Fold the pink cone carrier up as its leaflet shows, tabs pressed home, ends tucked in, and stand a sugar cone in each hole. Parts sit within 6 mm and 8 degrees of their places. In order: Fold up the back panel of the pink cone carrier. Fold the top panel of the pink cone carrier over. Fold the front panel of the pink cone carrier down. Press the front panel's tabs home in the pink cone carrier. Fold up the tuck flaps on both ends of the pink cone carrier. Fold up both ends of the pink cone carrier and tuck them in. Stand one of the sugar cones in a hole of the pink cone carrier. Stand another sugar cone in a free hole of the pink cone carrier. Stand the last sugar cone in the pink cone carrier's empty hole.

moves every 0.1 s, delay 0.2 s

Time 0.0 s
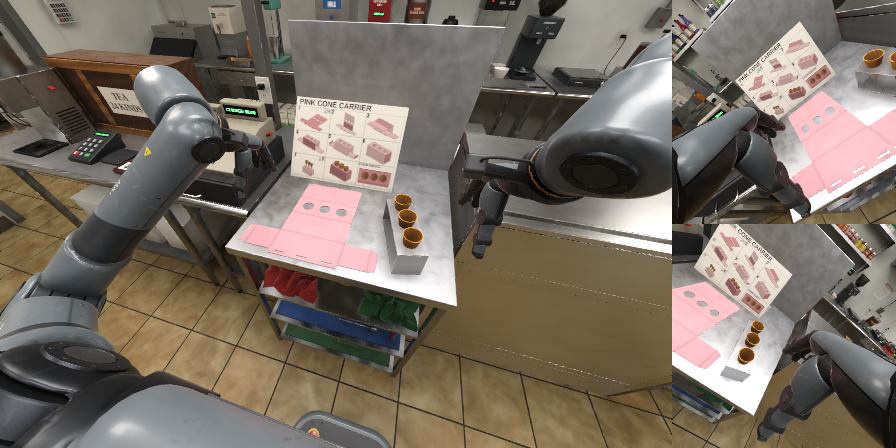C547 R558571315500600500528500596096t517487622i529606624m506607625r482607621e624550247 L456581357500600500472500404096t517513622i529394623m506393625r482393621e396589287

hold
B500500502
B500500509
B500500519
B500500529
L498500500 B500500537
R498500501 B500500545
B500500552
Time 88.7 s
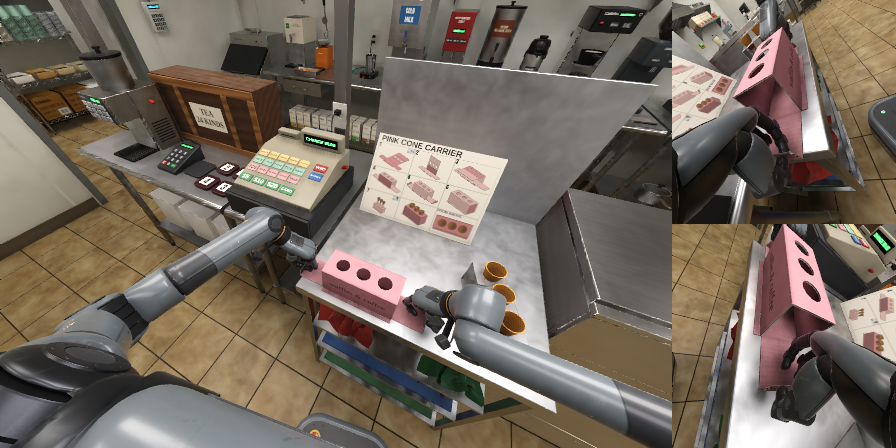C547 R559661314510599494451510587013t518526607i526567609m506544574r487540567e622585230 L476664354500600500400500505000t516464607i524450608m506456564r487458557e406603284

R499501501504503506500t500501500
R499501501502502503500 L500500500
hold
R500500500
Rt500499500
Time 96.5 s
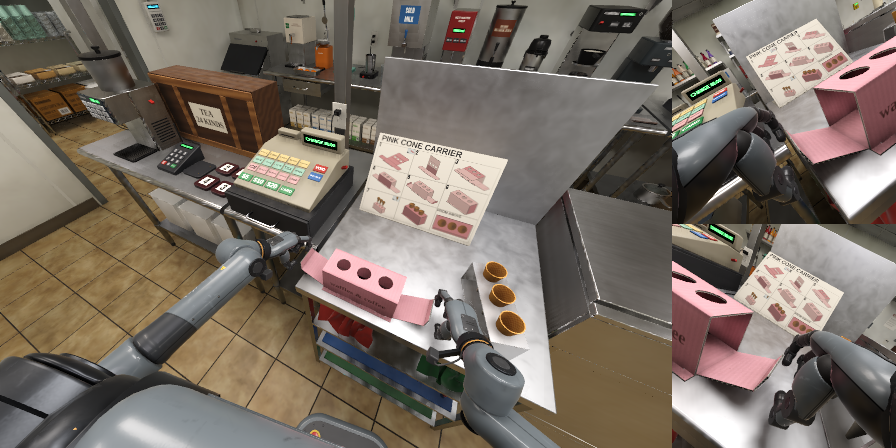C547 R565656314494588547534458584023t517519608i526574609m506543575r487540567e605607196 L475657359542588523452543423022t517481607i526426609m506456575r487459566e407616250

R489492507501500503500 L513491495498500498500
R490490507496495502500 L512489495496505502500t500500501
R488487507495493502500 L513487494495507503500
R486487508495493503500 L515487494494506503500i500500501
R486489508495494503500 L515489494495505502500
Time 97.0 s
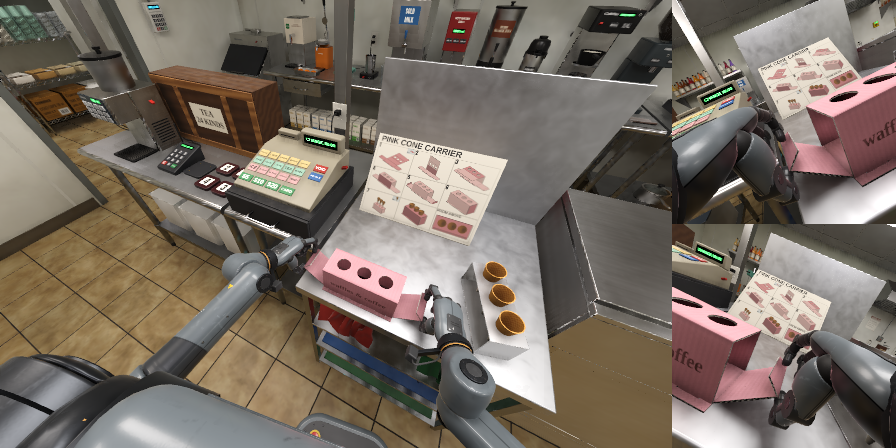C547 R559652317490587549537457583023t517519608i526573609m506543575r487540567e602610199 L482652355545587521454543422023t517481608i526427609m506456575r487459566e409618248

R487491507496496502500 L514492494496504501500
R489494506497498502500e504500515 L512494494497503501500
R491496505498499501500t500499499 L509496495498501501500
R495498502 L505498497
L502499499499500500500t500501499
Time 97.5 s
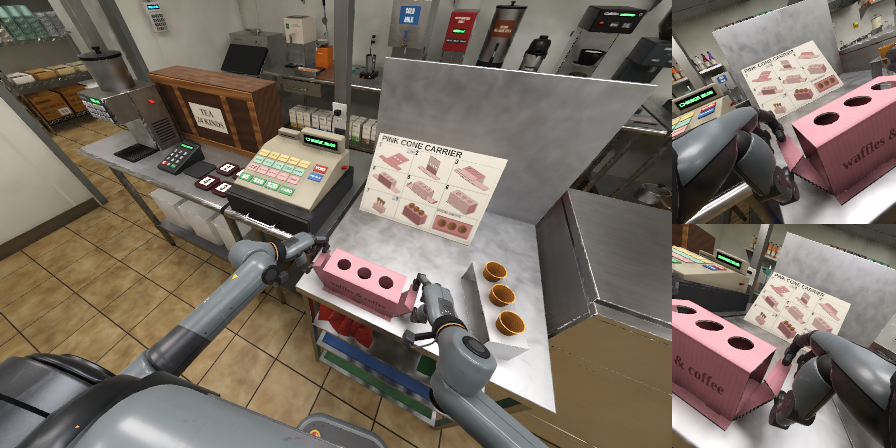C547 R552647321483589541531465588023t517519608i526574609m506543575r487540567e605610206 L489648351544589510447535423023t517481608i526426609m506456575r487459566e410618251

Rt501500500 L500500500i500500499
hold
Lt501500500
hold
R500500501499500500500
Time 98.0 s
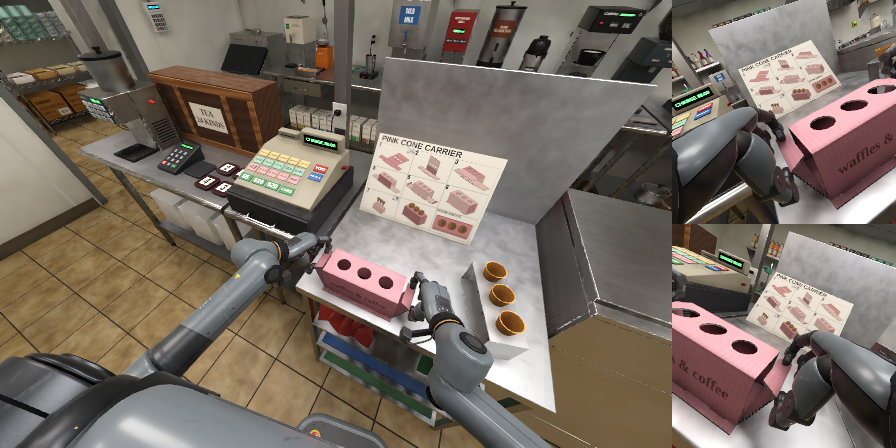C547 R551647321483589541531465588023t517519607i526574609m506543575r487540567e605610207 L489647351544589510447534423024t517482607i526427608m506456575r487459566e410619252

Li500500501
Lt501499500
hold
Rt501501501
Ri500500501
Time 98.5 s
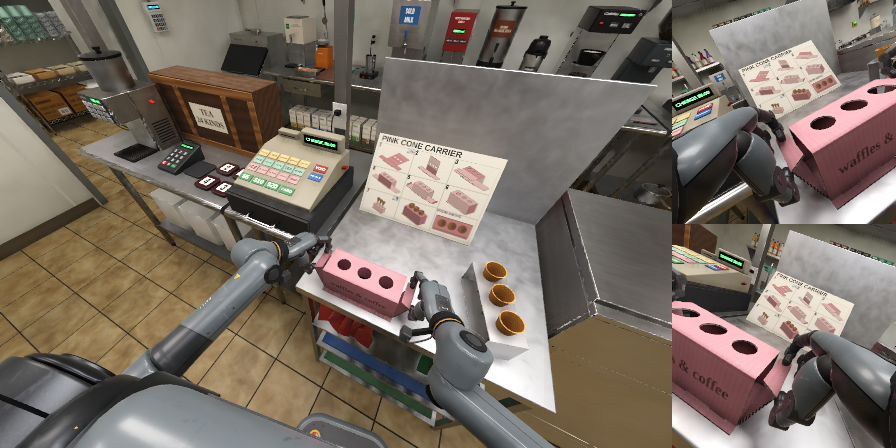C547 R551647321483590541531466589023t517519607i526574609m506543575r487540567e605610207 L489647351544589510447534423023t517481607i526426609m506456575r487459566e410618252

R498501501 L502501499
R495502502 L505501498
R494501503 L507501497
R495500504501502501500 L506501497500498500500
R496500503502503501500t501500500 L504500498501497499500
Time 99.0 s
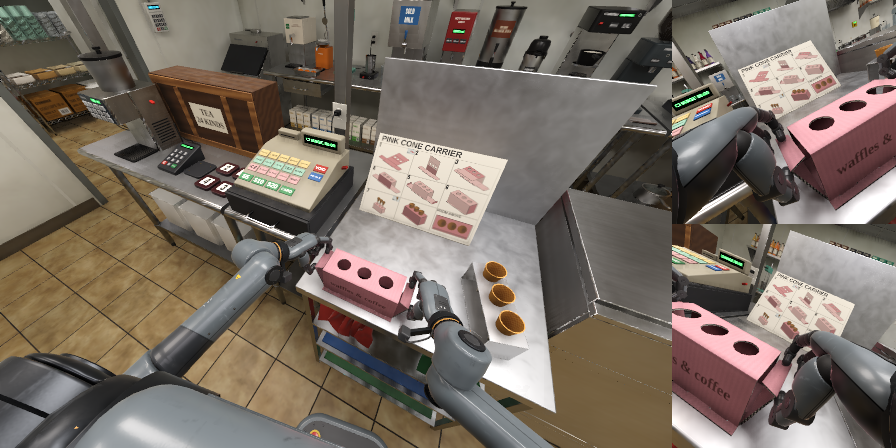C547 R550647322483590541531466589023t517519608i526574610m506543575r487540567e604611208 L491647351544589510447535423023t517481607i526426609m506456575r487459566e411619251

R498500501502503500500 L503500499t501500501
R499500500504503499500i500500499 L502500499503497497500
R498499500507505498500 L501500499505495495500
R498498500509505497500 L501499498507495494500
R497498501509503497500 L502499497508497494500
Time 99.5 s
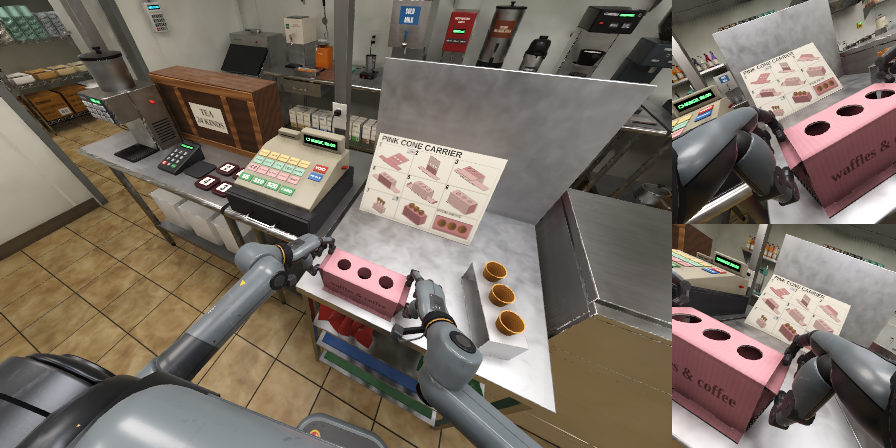C547 R548647322485587546535461585023t517519608i526574609m506543575r487540567e599614206 L492647350546587515452539422023t517481608i526426609m506456575r487459566e415621246

R496498502507502498500t501500499 L503499497507498496500
R494499502504501499500 L505500497
R495500502 L505499498501499499500
hold
R501499501497499502500t501499500 L500500501497501502500
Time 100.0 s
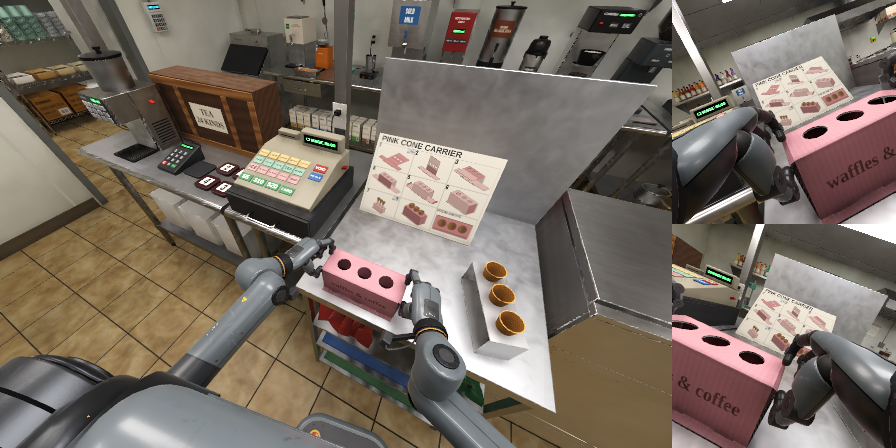C547 R546646323491582557537450578023t517519607i526574609m506543575r487540567e595617205 L494646349551582526459550424023t517481608i526426609m506456575r487459566e418622240

R504498500491498503500 L497498503492503505500e497500514
R505495500487498505500 L496495504489503507500t501501500
R503493501486499506500e514493515 L499493503487501508500
R498493503489499505500t499500500 L504493500489500506500t499500500
R492496504494499503500 L508496497494500503500
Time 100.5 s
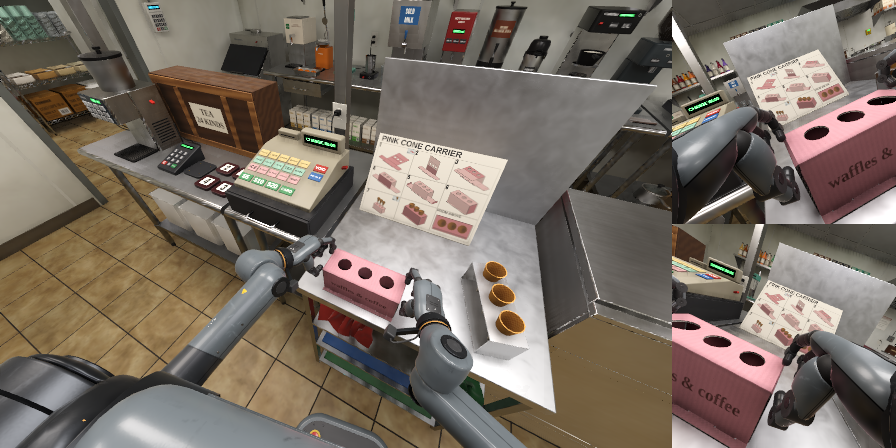C547 R548645323485588545538463585024t518518607i526574609m506543575r487540567e600615209 L493645349546588514453537420023t518481608i526426609m506456575r487459566e417622247

R492498503 L508498496
R495500501499500500500t501500501
R501499499499499499500t501493504i500506503 L498499500500501501500t502506501i501495501
R508498496499498498500t502492504 L492498504500503502500t502508502i500494502
R514494495497494497500t501494502 L485494510501506505500t501505501i500496501
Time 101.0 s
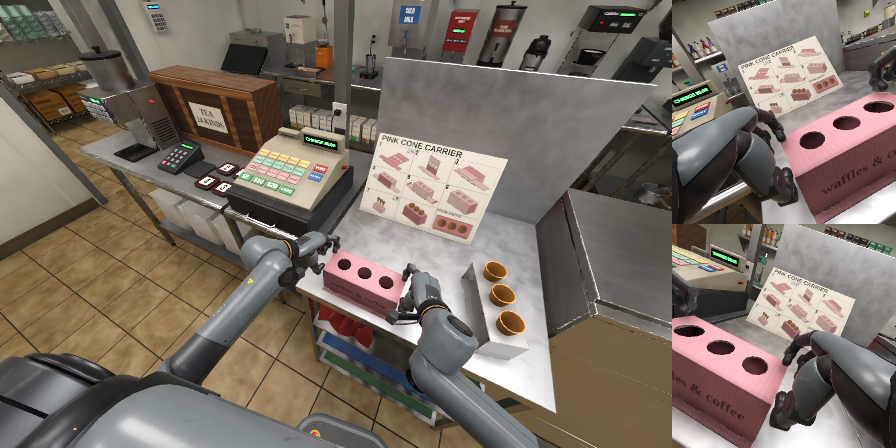C547 R545643324481591537537472588026t517517608i527575610m506543575r487540567e600615213 L495643348541591507451528418025t516482608i526425610m506456575r487459566e418623250

R515489495495489495500t500493508i500507508 L478489514501511508500t500506507i501493507
R514485497493486493500t499492512i500511513 L474485517501514509500t500508512i501489514
R513485497492485493500t500488511i501511511 L473484517501515509500t500513512i501486512
R512486497492486494500e529464512 L475485516501514509500
R511487496494487495500i500505501 L478486514501513509500i501496501
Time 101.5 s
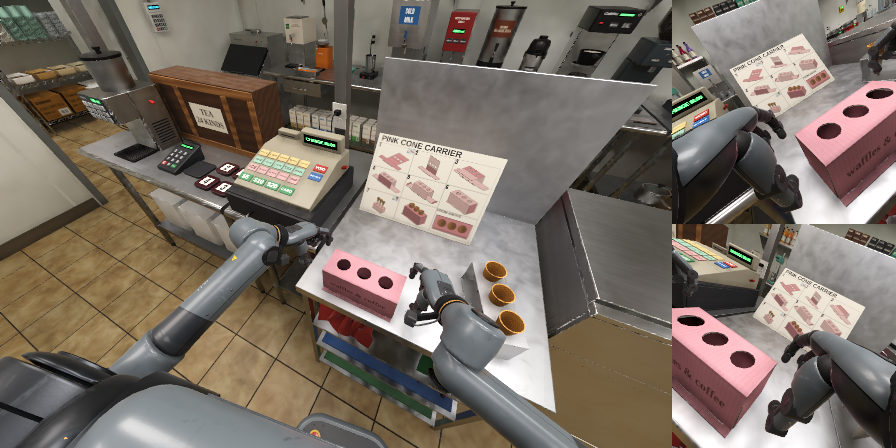C547 R552638322484595527520477595045t517505620i527589622m506543575r487540567e613603215 L485639354531595502434523428043t517494619i527411622m506456575r487459566e406613264

R509489497495490496500t500498500 L484488511500510507500t500502501
R506493498496493497500 L489492507500507504500t499502500
R504496499498496498500 L493496504500504502500
Rt500499500 Lt500501500
hold
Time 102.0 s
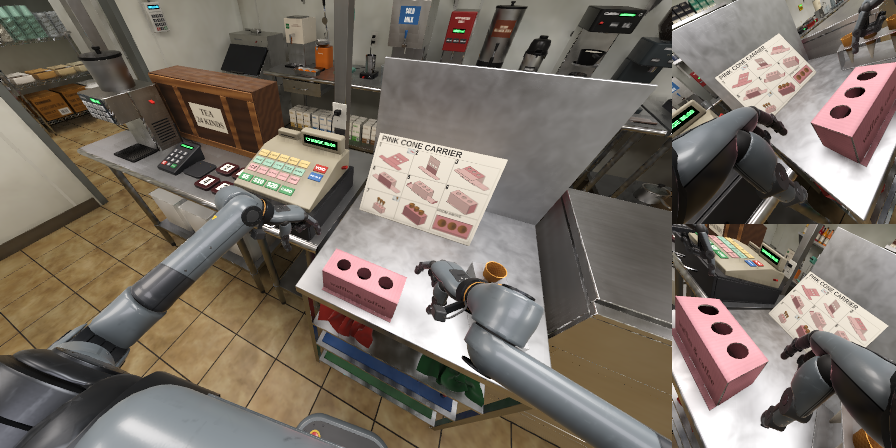C547 R557633320488598514499485599055t517498623i528596625m506543575r487540567e621590218 L475633360519598498419515443055t517503623i528405625m506456575r487459566e401606273

hold
Rm500500501
Rt500498500i500503500m500501512
Rt500494500i501507500m500511532
Rt500492499m500540545
Rt500493498i501506498m500560535
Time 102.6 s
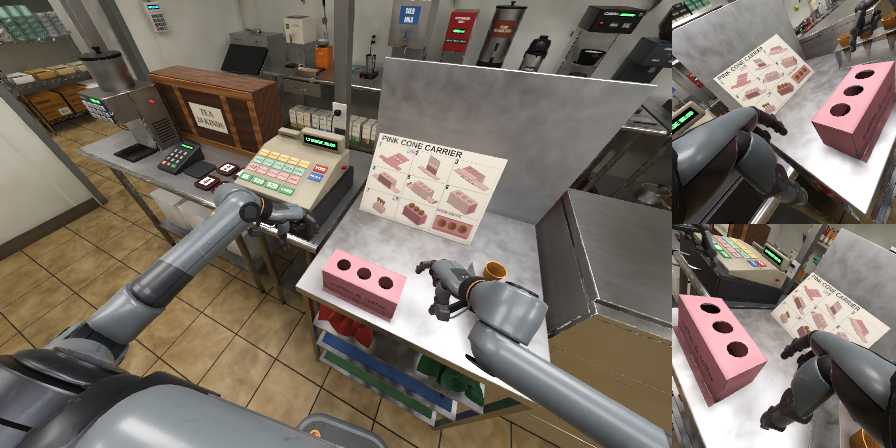C547 R557633320488598514499485599061t517494623i528600625m506544590r487540567e621590218 L475633360519598498419514443056t517503623i528405625m506456575r487459566e401606273

Rt500496499m500544516
Rm500525501
Rm500511499
Rm500507500
Ri500502499m500499500
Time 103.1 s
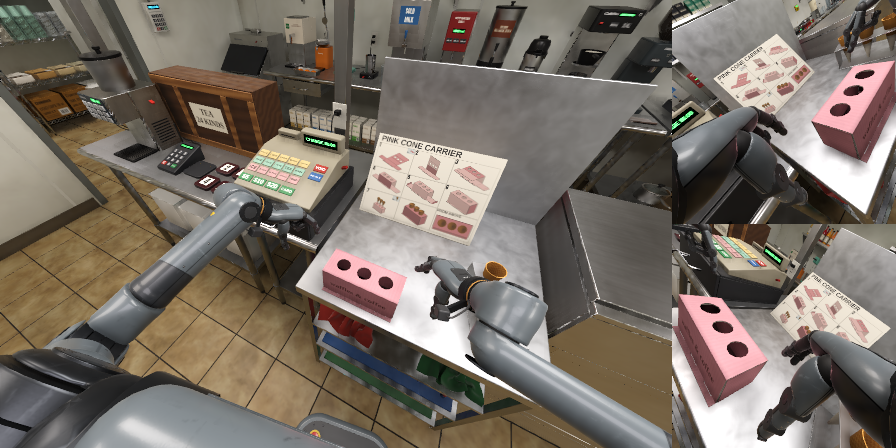C547 R557633320488598514499485599096t517487622i529602625m506602624r487540567e621590218 L475633360519598498419514443056t517503623i528405625m506456575r487459566e401606273

R510494495499494499500t500506502i500496500m500491500
R526485488498485497500t500511502i499491500m500488500
R537481483497480496500t500511501i499492499m500488500
R540482482497478496500t500512500m500490500
R538487483498479496500t500509500i500500499m500495500
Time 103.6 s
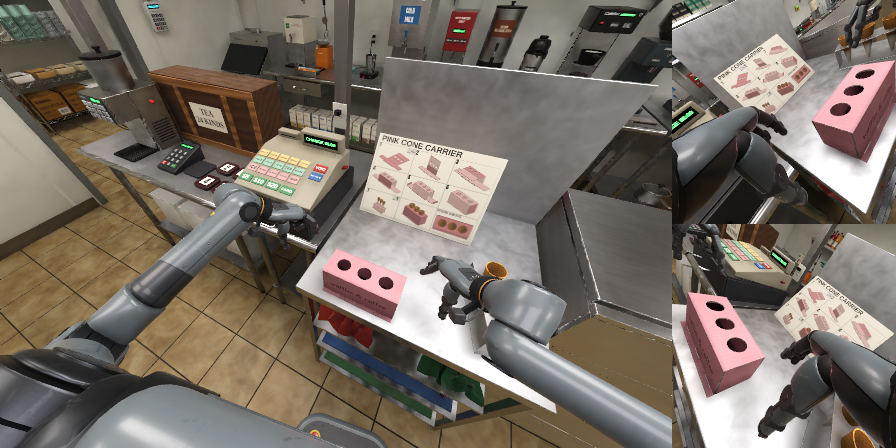C547 R566628315489599510480488597079t517497624i528592626m506594624r487540567e627571213 L475633360519598498419514443056t517503623i528405625m506456575r487459566e401606273

R535491485498481496500t500505500i500497500m500497500
R533496485497482496500i500499500
R534499485497482496500t500499500i500501500
R535501484498481496500t499500500i500501500
R532501484498481497500t500505500i500497500m500497500r500500499
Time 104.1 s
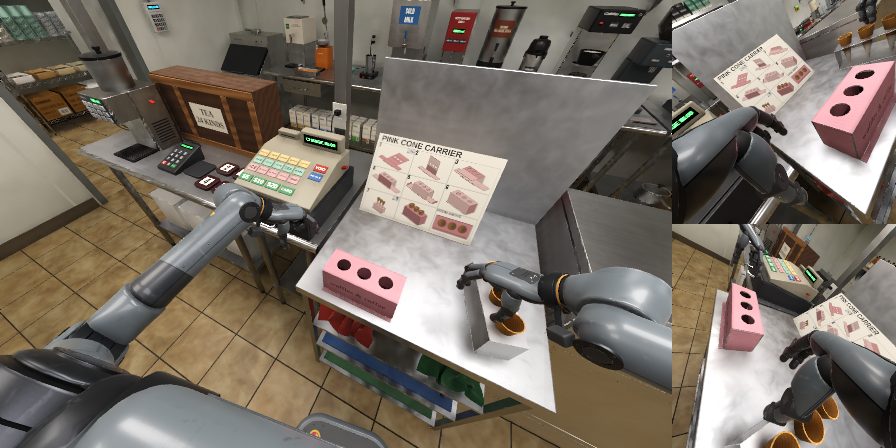C547 R586624306495600503447495584068t517505624i527590625m506588624r487540567e627541207 L475633360519598498419515443056t517503623i528405625m506456575r487459566e402606273

R529501486497482497500t500511500i500494500m500495500r500500497
R521501490498487498500t501500500i500500499m500500501r500500501
R512500494499492499500t500497500i500500499m500502500r500500501
R506500497i500501500r500500502
Rt500498500
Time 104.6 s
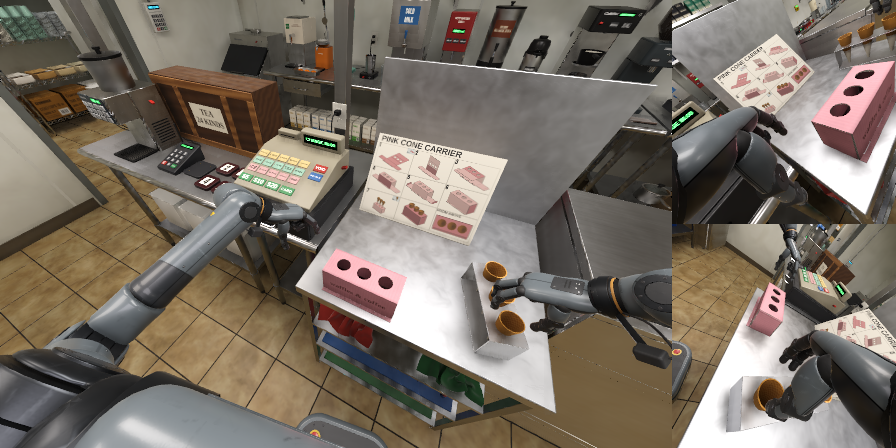C547 R598624301500600501427499568060t517510624i527587624m506586625r487540566e625537207 L475633360519598498419514443056t517503623i528405625m506456575r487459566e401606273

R500500499499500500500
hold
R500501500
R502510501
R503519502
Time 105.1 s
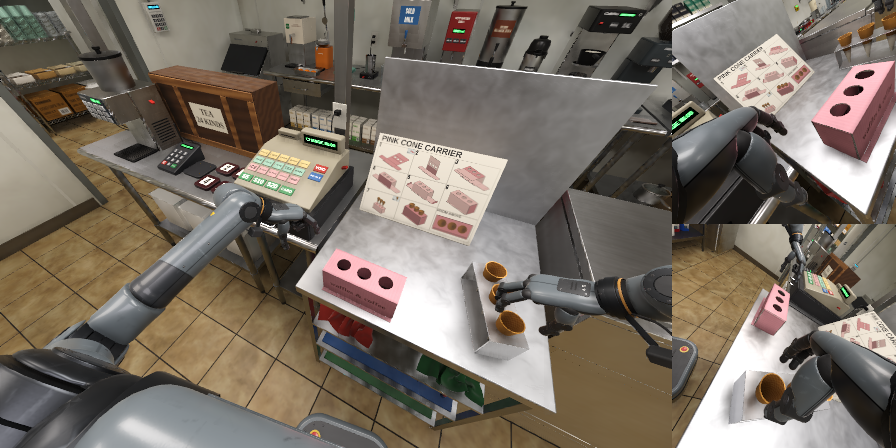C547 R599624300500600500426500567064t517507624i527587625m506588624r487540567e626538207 L475633360519598498419514443056t517503623i528405625m506456575r487459566e401606274

R502520502
R501517501
R500515500
R499514499t500501500i500498500m500498500
R499509499t500507500i499492500m500492500
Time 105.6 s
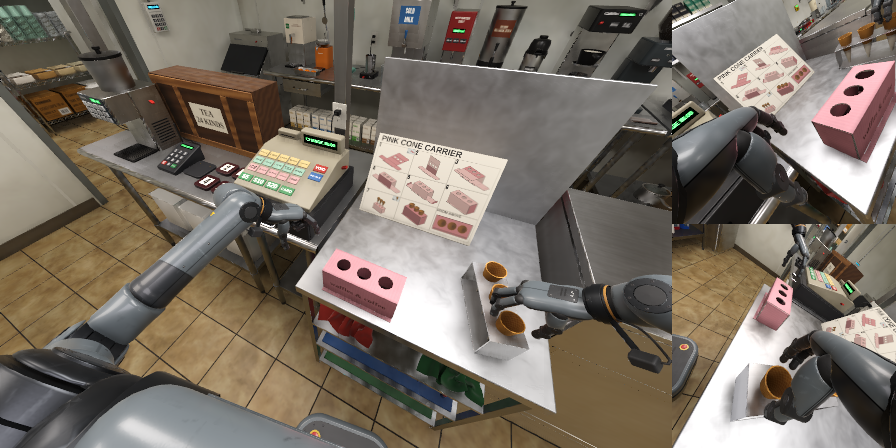C547 R600633301500600500426500567064t517507624i527587625m506588624r487540567e627545209 L475633360519598498419514443056t517503623i528405625m506456575r487459566e401606273

R500504500t500511500i499488500m500488500
Rt500510500i499488500m500488500
Rt500509500i500495500m500495500
Rt500502500i500496500m500496500
Ri500498500m500499500
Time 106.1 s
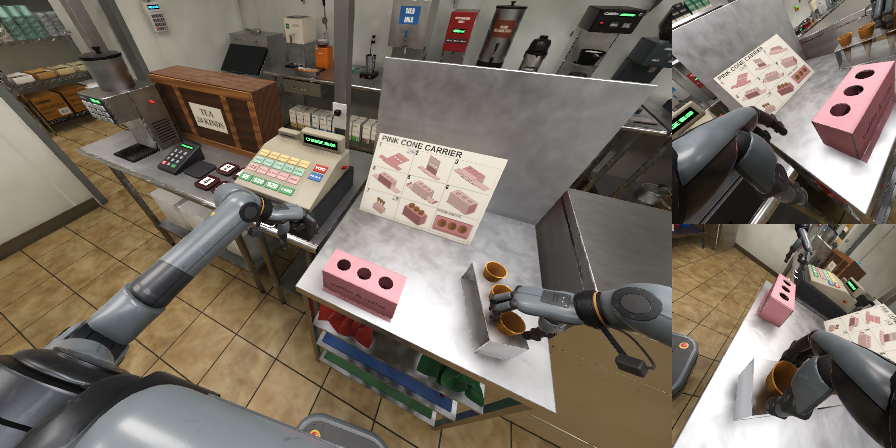C547 R600637301500600500426500567042t517516624i526575625m506575625r487540567e628547209 L475633360519598498419514443056t517503623i528405625m506456575r487459566e401606273

Rt500503499i500496499m500497499r500500498
R500497500t501509498i500495499m500496498r500500497
R500478500r500500497
R500456500t501510498i499493499m500494499r500500497
R498446501r500500497
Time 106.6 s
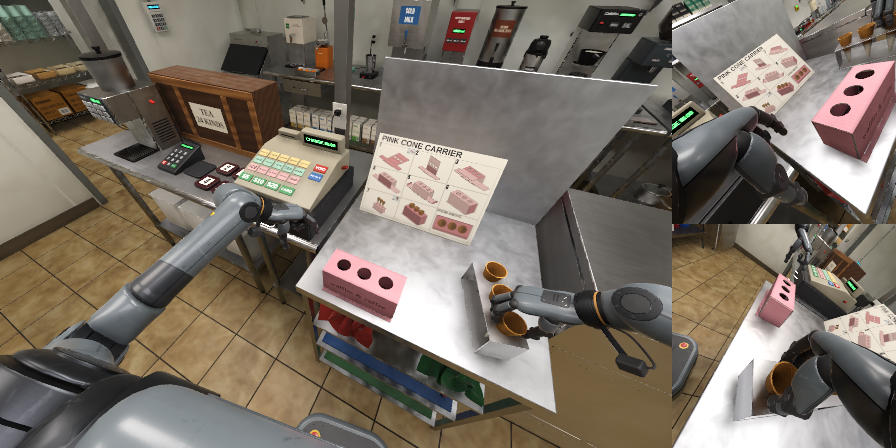C547 R600635301500600500426500567039t517518623i526574624m506574624r487540565e627544208 L475633360519598498419514443056t517503623i528405625m506456575r487459566e401606273

R493449502500501500500r500500497
R483461507500503500500t500509499r500500497
R473475513499506500500
R463489518499508500500t500508499i500496499m500496499r500501497
R454497522500509500500t501506500i500497500m500497500
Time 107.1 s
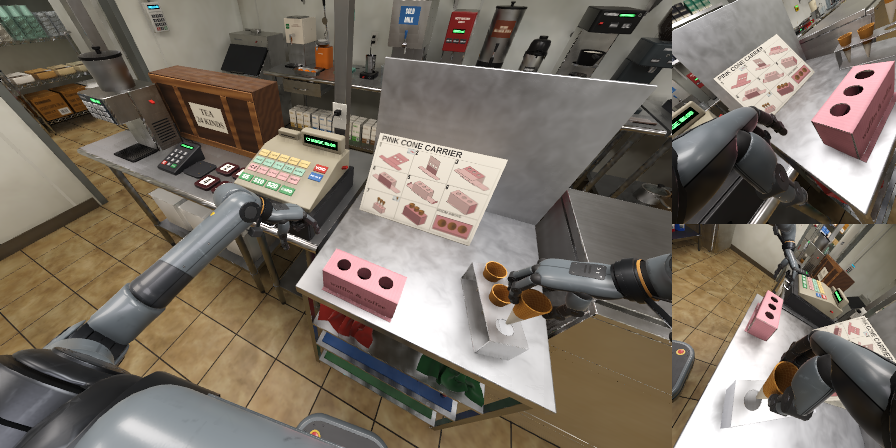C547 R595611303500600500428500569037t517518623i526572624m506572624r487540560e624533206 L475633360519598498419515443056t517503623i528405625m506456575r487459566e402606274

R448501524501510500500t501508499m500496499
R447502525501511500500t501509499i500496500r500501499e510545534
R447502525501511500500t501510499i500495499m500495499
R446502524501510500500r500501499
R447502524501510500500r500501499
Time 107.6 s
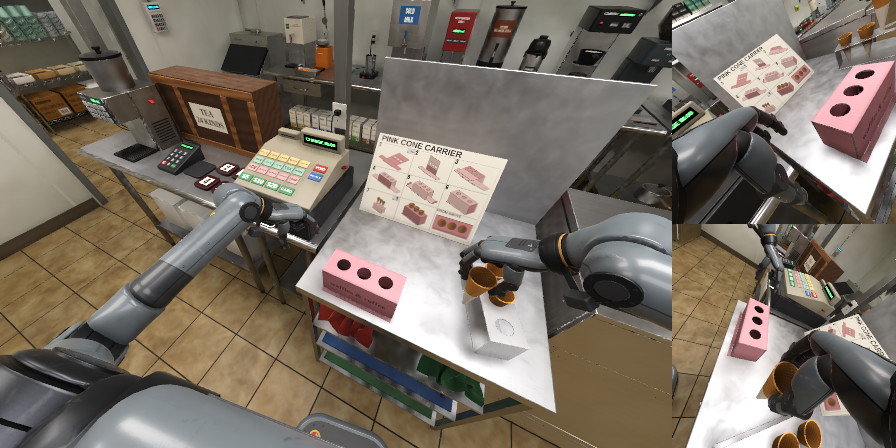C547 R569609315500600499442501581037t517518623i526572625m506572624r487542557e629554222 L475632360519598498419514443056t517503623i528405625m506456575r487459566e401606274

R447502524501510500500
R450502522501509500500
R454503520501508499500
R468502513501506499500
R483501506501503500500t500508499
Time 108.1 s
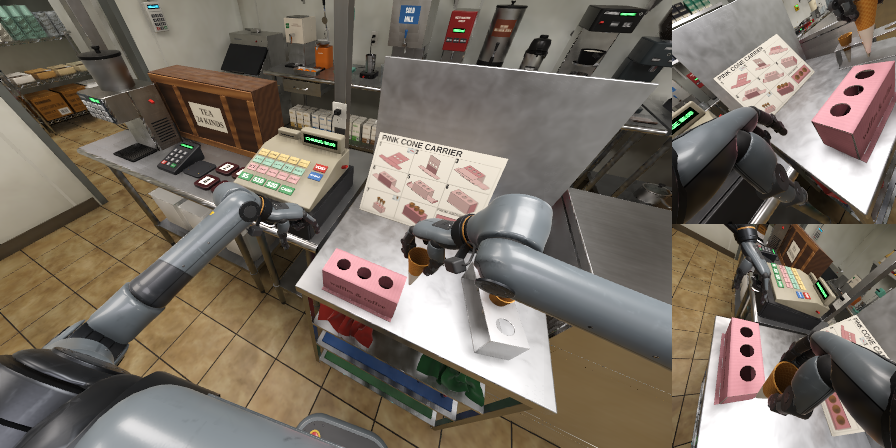C547 R542610327500600499457501590037t517518624i526572625m506572625r486543556e620575250 L475632360519598498419514443056t517503623i528405625m506456575r487459566e401605274

R495501502t500507499i500497500m500496499
Rt500505499m500497499r500500501
hold
hold
R495520498502500500500t501506499
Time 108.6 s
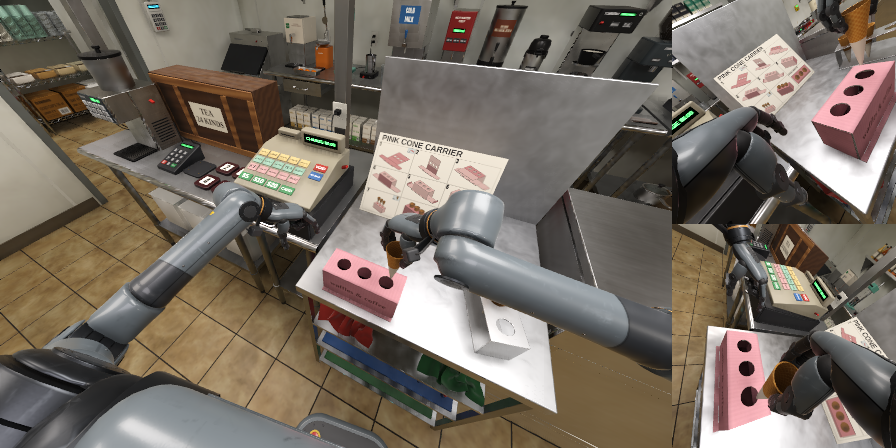C547 R535611330500600500461500592038t517518623i526572625m506572624r486543557e617577254 L475632360519598498419514443056t517503623i528405625m506456575r487459566e401605274

R492540495503500500500t501507499
R494549495t501508499i500497499
R498547498
R499535499t500507499
R500521499
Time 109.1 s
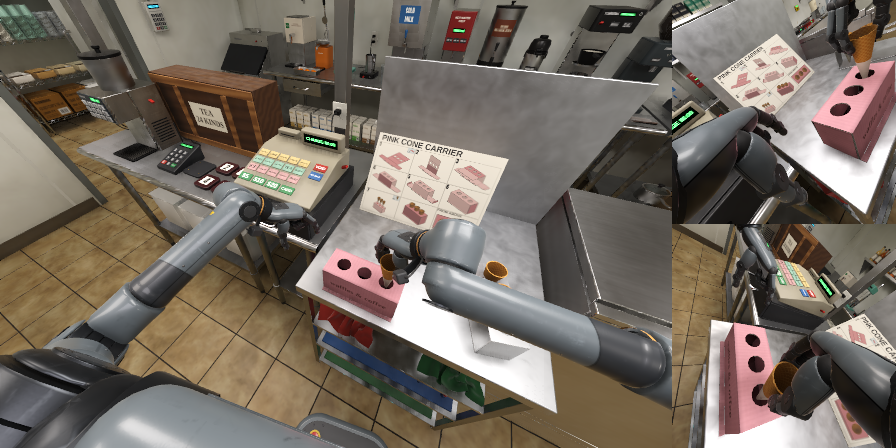C547 R533627329500600502461498592038t517518623i526572625m506572624r486543557e615587251 L475632360519598498419514443056t517503623i528405625m506456575r487459566e401605274

R500512499
R500508500e500500498
R500505500
R500503500t501505500i500498500
Rt500502500i500499500m500499500 L500500500
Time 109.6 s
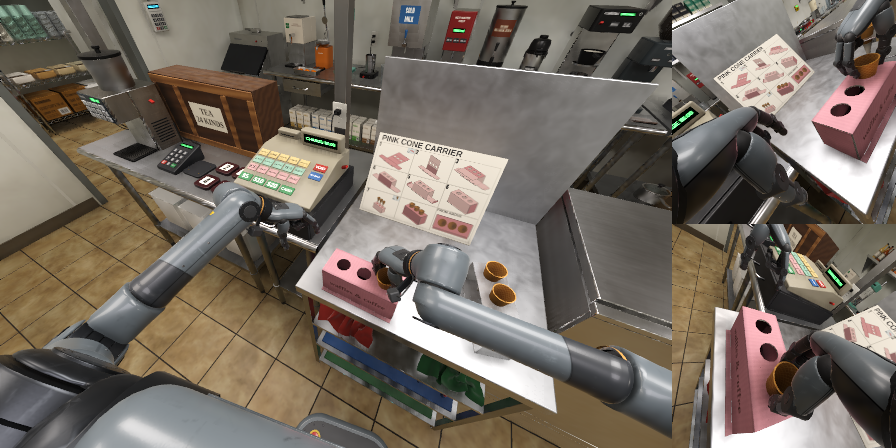C547 R533637329500600502461498592038t517518623i526572625m506573624r486543557e614590249 L475633360519598498419515443056t517503623i528405625m506456575r487459566e401605274

Rt500499500i500501500m500501500
Rt500499500i500501500m500502500
Rt500498500i500502500m500502500
Rt500498500i500503500m500503500
Rt500495500i501507500m500507500r500499501
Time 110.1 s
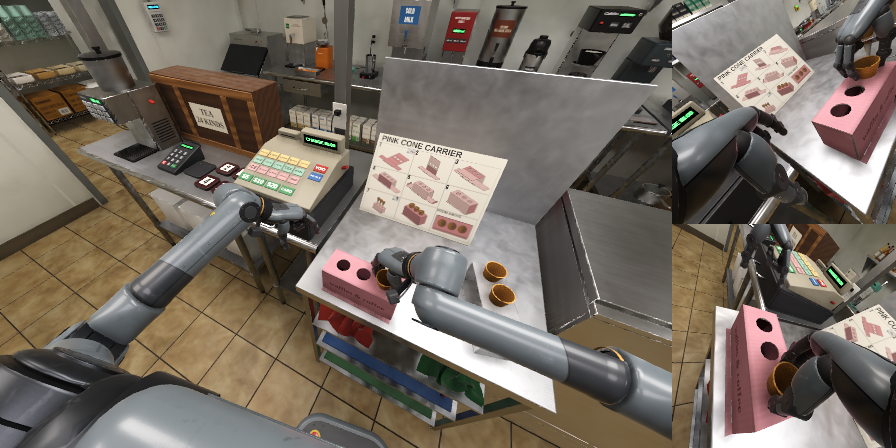C547 R533637328500600502461498592041t517516623i526574625m506574625r486543557e614590249 L475633360519598498419514443056t517503623i528405625m506456575r487459566e401606274

Rt500491500i501511500m500511500r500499505
Rt500493500r500499505
Rr500499506
Ri500502500r500499505
hold
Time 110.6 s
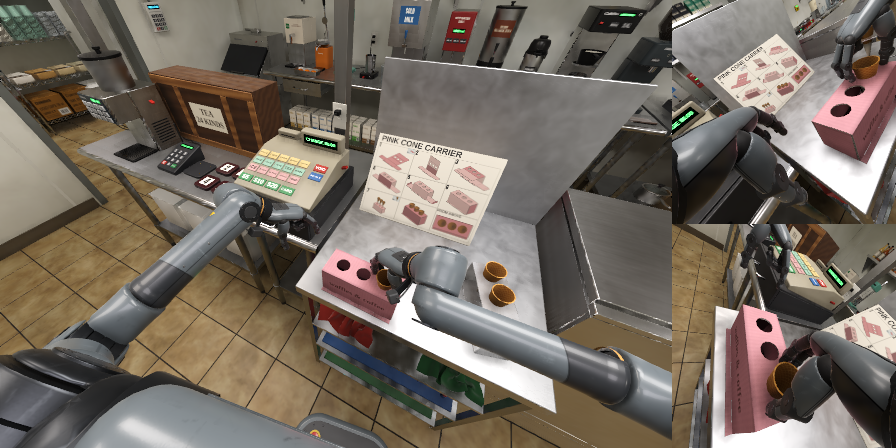C547 R533637328500600502461498592060t516508624i527585625m506585625r487541562e614590249 L475633360519598498419514443056t517503623i528405625m506456575r487459566e401606274

R501496500t500498500i500502500m500502500
R505477499r500500501
R512459498
R527463495500496500500
R542477493499491500500
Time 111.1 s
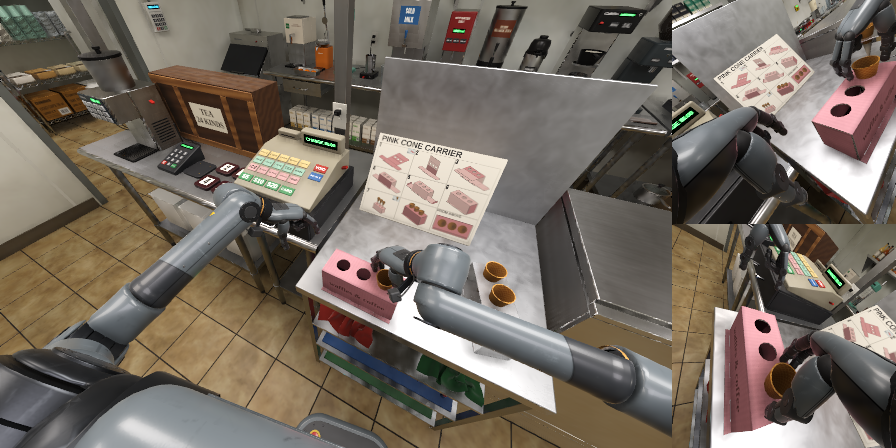C547 R534631328500600503461497592065t516506624i527587625m506587625r487541566e617585248 L475633360519598498419514443056t517503623i528405625m506456575r487459566e401606273

R555491491499489500500
R562500490499488500500
R566504489498488500500
R567504489498489500500
R566504489498489500500
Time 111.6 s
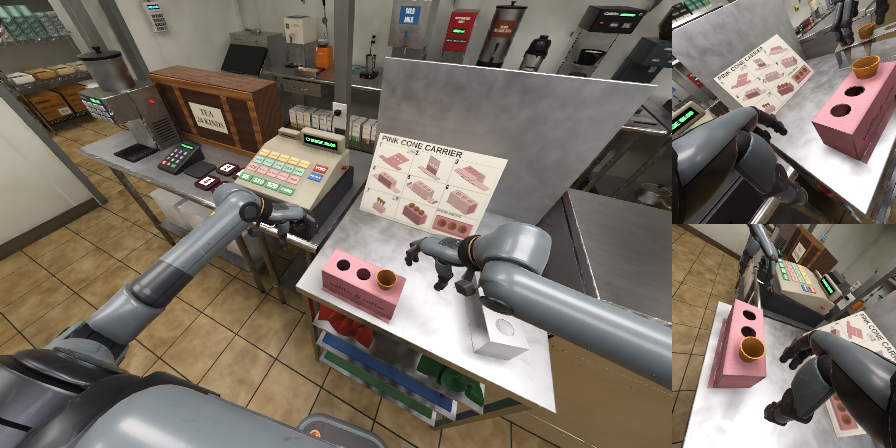C547 R561623324500600502446498584065t516506624i527587625m506588625r487541567e628564229 L475633360519598498419515443056t517503623i528405625m506456575r487459566e401606274

R566503490499488500500
R562503490499489500500
R555503490498490500500
R536502494499493500500
R517501497499496500500
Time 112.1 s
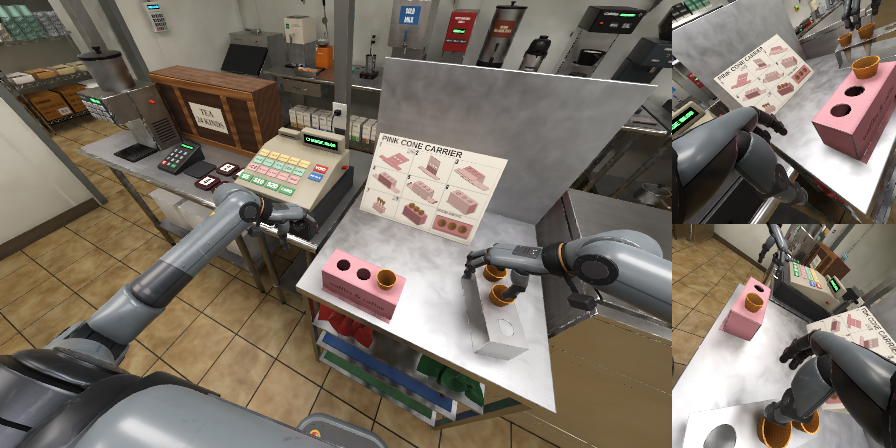C547 R598624318500600501429500570065t516506624i527587625m506588625r487541567e629552219 L475633360519598498419515443056t517503623i528405625m506456575r487459566e401606274

hold
R500500500
hold
hold
R500510500500501500500e500501502
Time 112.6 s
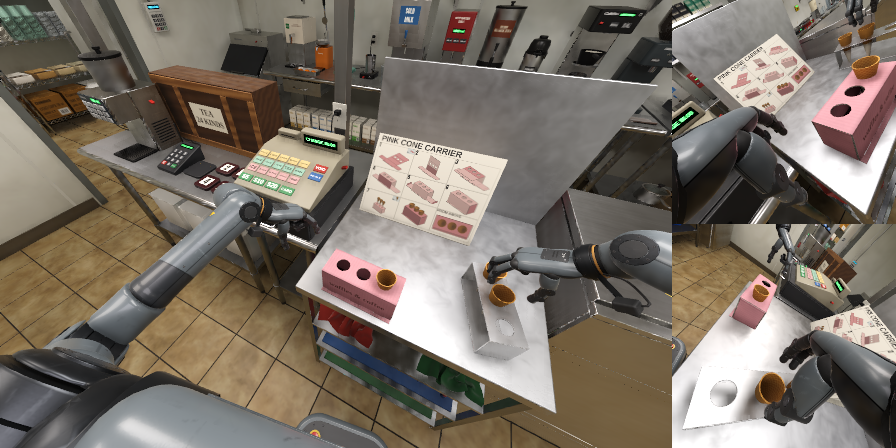C547 R603625317500600500426500567065t516506624i527587625m506588625r487541567e629552218 L475633360519598498419515443056t517503623i528405625m506456575r487459566e401606273

R500520501500502500500e500505503
R500521501
R500517501
R500515500
R500514499
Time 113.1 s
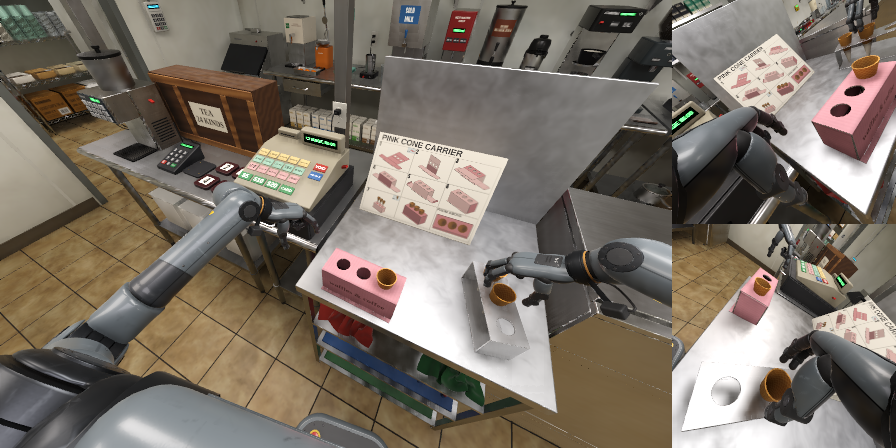C547 R603631318500600500427500569065t516506624i527587625m506588625r487541567e629554220 L475632360519598498419514443056t517503623i528405625m506456575r487459566e401605274

R500509499
hold
hold
Rt500503500i500498500m500497500
Rt500509500i499492500m500492500
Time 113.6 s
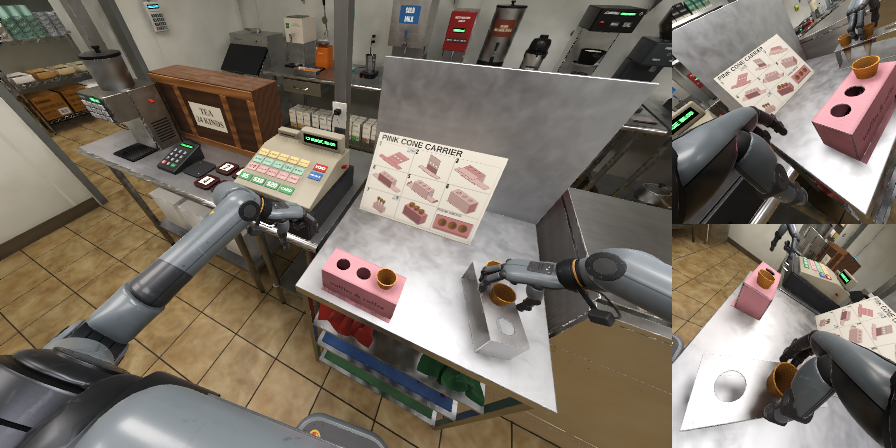C547 R603636318500600500427500569065t516506624i527587625m506588625r487541567e629556221 L475632360519598498419514443056t517503623i528405625m506456575r487459566e401605274

Rt500512500i499488500m500488500
Rt500512500i499488500m500488500
Rt501501500i500499500m500499500
Rt501505499i500498499m500498499r500500498
Rt501509499i500497499m500496499r500500497
Rt501510499i500495500m500494499r500500497
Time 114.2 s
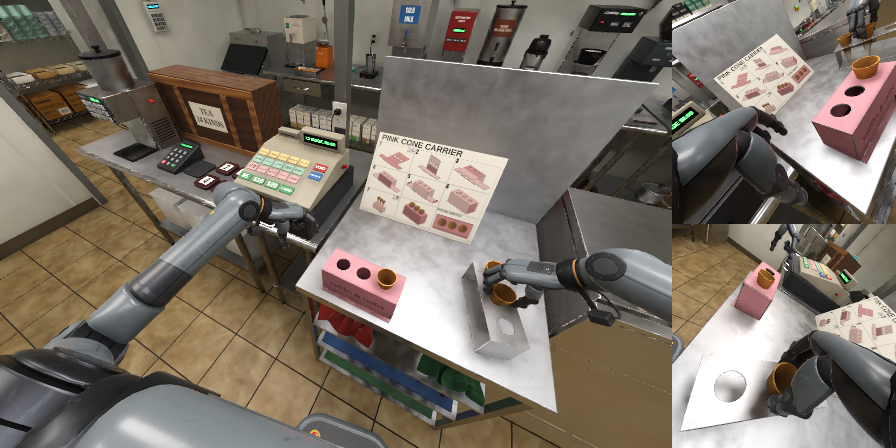C547 R603636318500600500427500569043t517517624i526576625m506577625r487541566e629556221 L475632360519598498419514443056t517503623i528405625m506456575r487459566e401605274

R500496500t500509499i500495500m500494499r500500497
R500476500t500509499i500494500m500494499r500500497
R500455501t500510499m500493499r500500497
R500445500m500494499r500500497
R499444500
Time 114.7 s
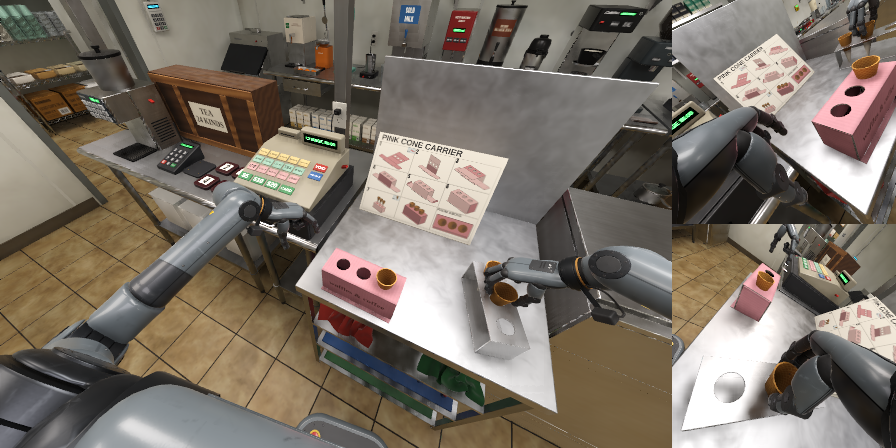C547 R603626318500600500427500569038t517519624i526574625m506575625r487541561e629552219 L475632360519598498419514443056t517503623i528405625m506456575r487459566e401605274

R495448501i500496499r500501497
R489456503
R477468506500503500500e499490503
R465481509500507500500t501510498r500501499e500495508
R454492511500508500500
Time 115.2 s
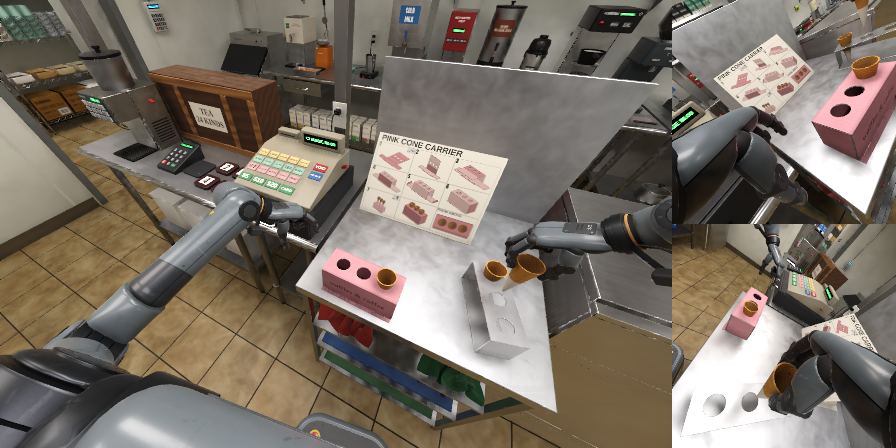C547 R599602319501600500428500569038t516519624i526574625m506575625r487542557e628543217 L475632360519598498419514443056t517503623i528405625m506456575r487459566e401605274

R447498512500508500500
R445500513500508500500
R446500513501509500500
R446500513501509500500
R446500512501508500500
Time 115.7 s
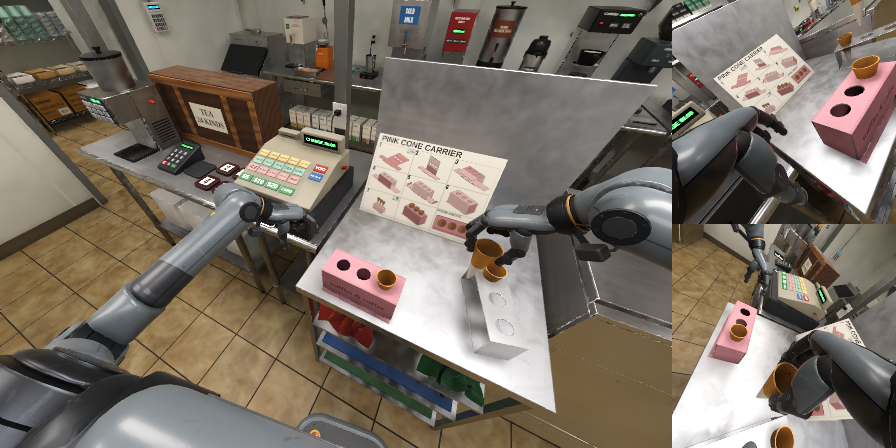C547 R573600325501600499439501579038t517519623i526574625m506575625r486542557e629550229 L475633360519598498419514443056t517503623i528405625m506456575r487459566e401606274

R445500512501508500500
R444500512501509501500
R445500512501509501500e479517548
R447501512501508500500
R451504511500508500500
